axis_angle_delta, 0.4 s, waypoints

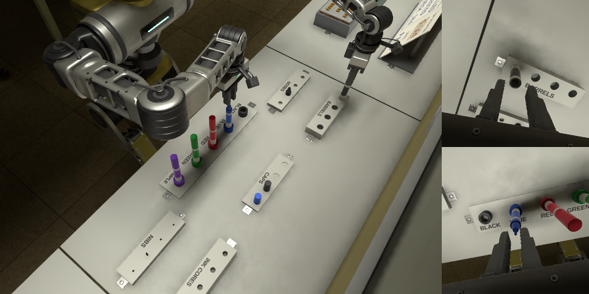R 296 58 160, 0 1 -100, 0 -100 -1, 16. L 535 381 129, 0 0 -100, 19 -98 0, 31. Base. Camera 667 -479 906, -33 43 -84, 80 60 0

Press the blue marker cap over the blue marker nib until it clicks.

right position: 3.7 -2.8 0.2; rotation: -0.59 0.81 0.02 0.5; gripper: 3.2
left position: 0.0 0.0 0.0
